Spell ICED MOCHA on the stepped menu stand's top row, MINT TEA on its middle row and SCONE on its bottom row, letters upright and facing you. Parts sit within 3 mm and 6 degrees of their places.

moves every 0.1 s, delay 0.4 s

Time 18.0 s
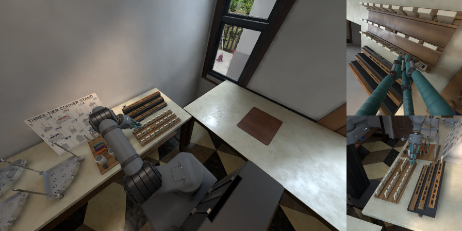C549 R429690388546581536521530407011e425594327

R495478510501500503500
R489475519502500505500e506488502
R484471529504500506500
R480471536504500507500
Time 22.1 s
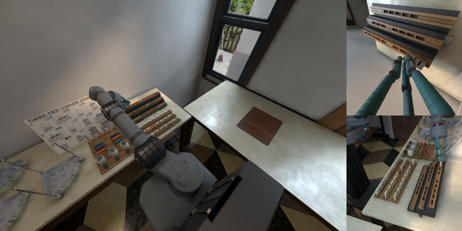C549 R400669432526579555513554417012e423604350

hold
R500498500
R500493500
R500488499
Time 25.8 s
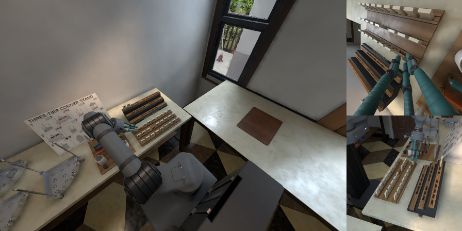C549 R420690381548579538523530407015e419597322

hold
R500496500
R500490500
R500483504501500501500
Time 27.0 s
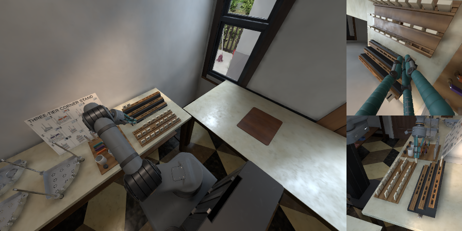C549 R419675395541581542520536409011e424588326

R492482546504500507500
R491485545504500507500
R489490544504499506500
R488495536504499506500
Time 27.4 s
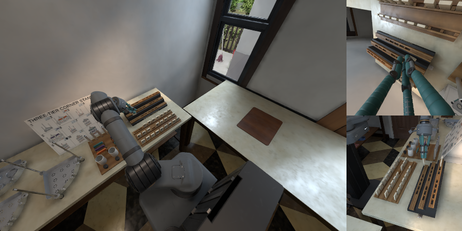C549 R417666414533582546517543411011e428587337

R487502526503499505500
R489506515
R494509506
R498507501
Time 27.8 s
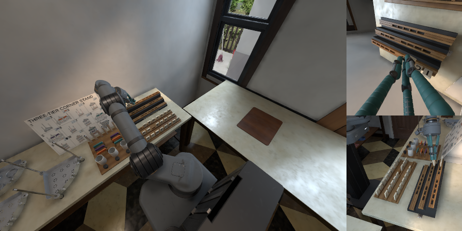C549 R413661432526583550512548413011e430592349

hold
R500500500
hold
hold
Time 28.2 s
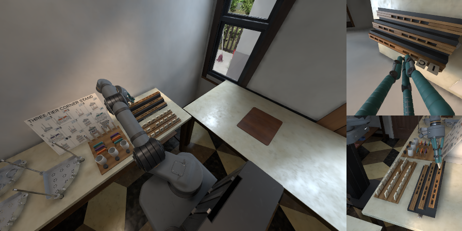C549 R411664436524583551512550414011e429596353

hold
hold
R499503500
R498505500
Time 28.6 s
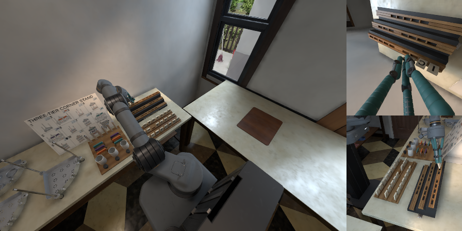C549 R410664436524583551512550414011e429596353

R499506500
R500505500
R501504500
R502502501
R502502501501500499500e500504497
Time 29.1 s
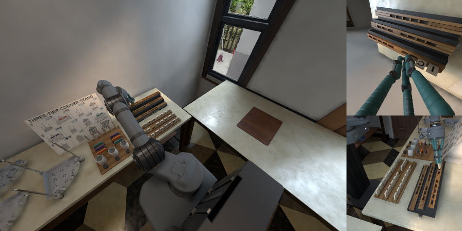C549 R410666436524582551512550414011e429597353

R500503500502500498500e497509495
R497503499503500498500e495508495
R496502501502500498500
R495500503
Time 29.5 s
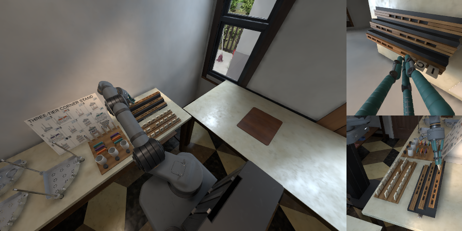C549 R411667437524582552512550415011e429598353

R494500504501500499500
R494501504
R493501505
R493501505502499500500
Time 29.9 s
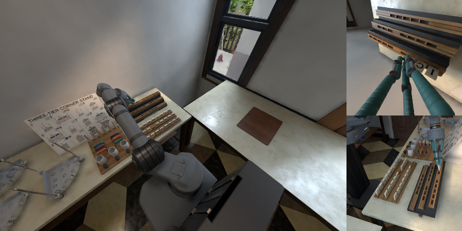C549 R409667437526580554513552416011e427601353

R494503504
R496504502502499500500
hold
hold
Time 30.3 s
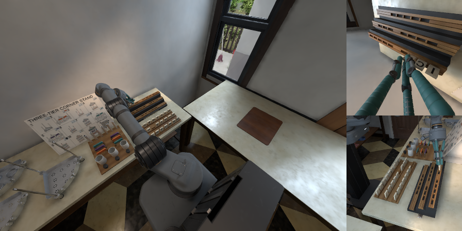C549 R408668438528579554514553416012e426604354

R500501501500500500500
hold
hold
hold
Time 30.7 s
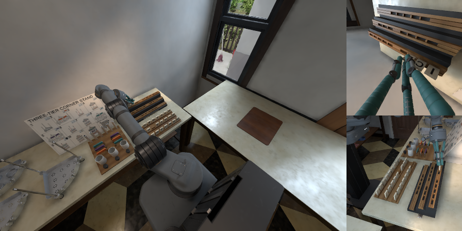C549 R408669438529578555515554417012e426605354

R500500500
hold
hold
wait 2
R500500501500500500514
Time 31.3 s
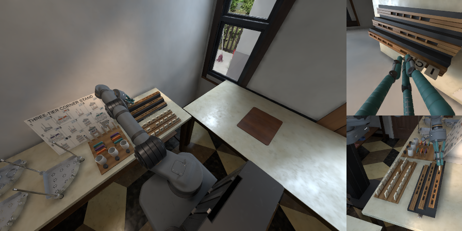C549 R408669438529578555515554417012e426604354

hold
hold
hold
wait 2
R499497501
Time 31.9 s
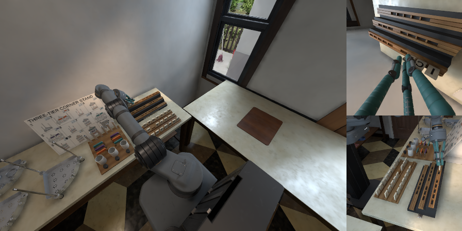C549 R408669438529578555515554417022e426604354

R498491501501500501500
R503487500501500500500
R517487496499500499500
R532492494498500497500
